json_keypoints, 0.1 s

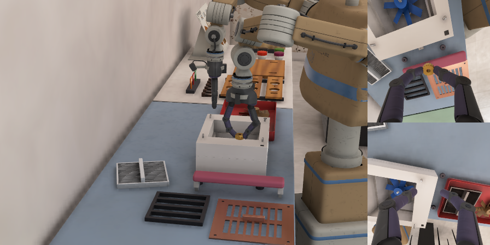R 359 -290 955, 0 0 -100, -17 -99 0, 48, tips 0 -33 146, 0 32 146. L 345 30 956, 0 0 -100, -83 56 0, 17, tips 0 16 145, 0 -17 145. Base. Camera 742 1576 1576, -14 -93 -35, -99 15 0
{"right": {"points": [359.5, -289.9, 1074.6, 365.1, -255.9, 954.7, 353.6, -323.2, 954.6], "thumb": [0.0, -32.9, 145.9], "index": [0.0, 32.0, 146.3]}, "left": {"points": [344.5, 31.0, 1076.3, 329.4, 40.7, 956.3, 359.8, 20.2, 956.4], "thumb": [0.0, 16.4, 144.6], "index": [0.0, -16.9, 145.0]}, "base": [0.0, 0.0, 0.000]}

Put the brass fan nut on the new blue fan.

{"right": {"points": [359.5, -289.7, 1074.6, 365.2, -255.5, 954.7, 353.6, -323.2, 954.5], "thumb": [0.0, -33.8, 146.0], "index": [0.0, 32.8, 146.3]}, "left": {"points": [344.5, 31.0, 1076.4, 335.5, 36.7, 956.4, 353.7, 24.5, 956.5], "thumb": [0.0, -16.0, 125.2], "index": [0.0, 30.2, 110.0]}, "base": [-2.7, -12.1, -0.105]}
